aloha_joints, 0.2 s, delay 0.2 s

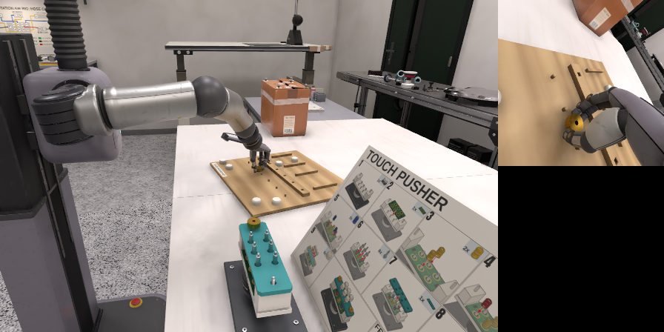R joints 98 -3 55 72 -101 -30 51, 542 178 765, 0 0 -100, 77 64 0, 20, tips 13 22 104, 20 55 105, 5 55 105, -9 34 53. Torso joints 682. Base. Camera 300 -837 1220, 18 90 -39, 98 -19 2
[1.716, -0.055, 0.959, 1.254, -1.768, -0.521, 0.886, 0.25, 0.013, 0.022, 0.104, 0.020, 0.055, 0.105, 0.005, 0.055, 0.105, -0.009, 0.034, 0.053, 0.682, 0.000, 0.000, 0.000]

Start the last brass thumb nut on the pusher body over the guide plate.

[1.793, 0.035, 1.013, 1.362, -1.716, -0.561, 0.811, 0.06, 0.014, 0.035, 0.100, 0.019, 0.048, 0.103, 0.005, 0.048, 0.103, -0.009, 0.034, 0.050, 0.683, 0.000, 0.000, 0.000]
